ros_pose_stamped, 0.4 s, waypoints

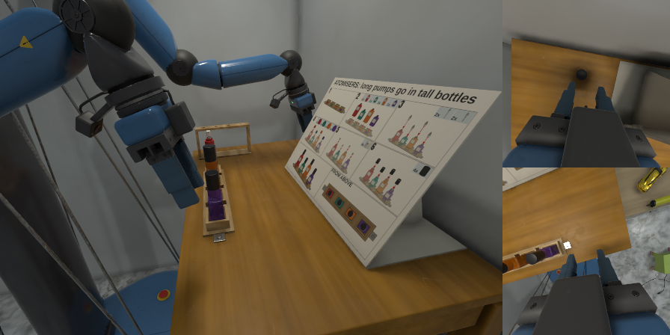R 300 -243 153, 30 -4 -95, -12 -99 0, 41. L 669 200 96, 31 -1 -95, -1 -100 1, 41. Base. Camera 342 -562 315, 14 91 -40, 98 -18 -5
right_pose: {position: {x: 0.3000, y: -0.2427, z: 0.1531}, orientation: {x: 0.986, y: -0.062, z: 0.153, w: 0.010}}
right_gripper: {position: 0.0407}
left_pose: {position: {x: 0.6691, y: 0.2003, z: 0.0958}, orientation: {x: 0.988, y: -0.006, z: 0.156, w: 0.004}}
left_gripper: {position: 0.0407}
base: {forward: 0.0000, left: 0.0000, turn_left: 0.000}

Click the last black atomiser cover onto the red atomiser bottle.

right_pose: {position: {x: 0.2999, y: -0.2428, z: 0.1530}, orientation: {x: 0.986, y: -0.062, z: 0.152, w: 0.010}}
left_pose: {position: {x: 0.6974, y: 0.2121, z: 0.0625}, orientation: {x: 0.987, y: -0.004, z: 0.160, w: 0.002}}
base: {forward: 0.0001, left: 0.0001, turn_left: 0.000}
